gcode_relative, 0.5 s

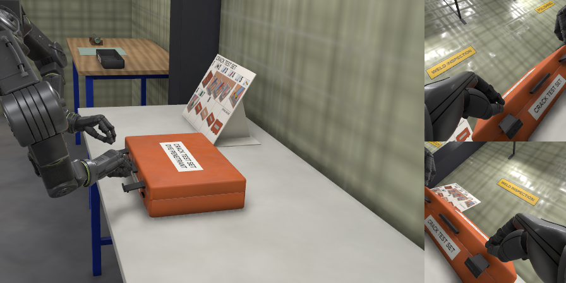R 355 -190 102, 66 36 -66, 58 31 75, 0, tips 13 36 104, 20 40 105, 5 41 105, -8 34 53, -18 33 48. L 358 73 101, 66 -37 -66, -57 33 -75, 0, tips 13 -36 104, 20 -43 106, 5 -41 105, -8 -35 51, -18 -34 46. Base. Camera 148 -1394 607, 32 89 -32, 94 -33 5

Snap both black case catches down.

T1 G91 G1 X-0.3 Y-0.5 Z-23.7
T1 M100 (thumb) -0.5 -2.7 1.2
T1 M100 (index) 0.1 1.3 0.5
T1 M100 (middle) 0.3 1.6 0.7
T1 M100 (ring) 0.1 0.9 -1.8
T1 M100 (little) -0.5 1.1 -2.0
T2 G91 G1 X-0.8 Y0.0 Z-22.8
